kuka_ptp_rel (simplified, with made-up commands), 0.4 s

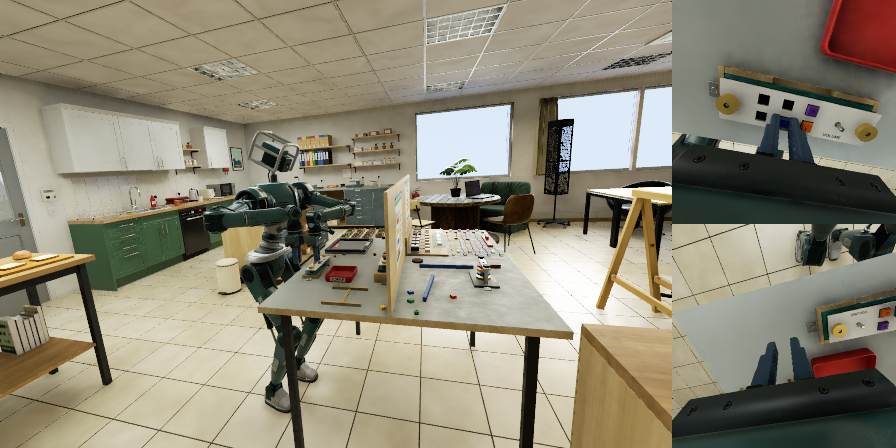R joints 83 73 -86 130 -93 89 46, 340 -280 111, 0 0 -100, -18 98 0, 19. L joints 77 2 -92 104 -104 91 -68, 310 -75 55, 0 0 -100, 18 -98 0, 13. Torso joints 412. Base. Camera 1080 -1284 492, -47 87 -19, 88 46 -7

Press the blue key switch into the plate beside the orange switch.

R: PTP_REL {A1 -0.02, A2 -0.03, A3 0.00, A4 -0.16, A5 0.03, A6 -0.01, A7 -0.12}
L: PTP_REL {A1 -0.65, A2 -0.02, A3 -0.80, A4 -0.48, A5 -0.84, A6 -0.76, A7 -0.27}
L: GRIP(3.3)
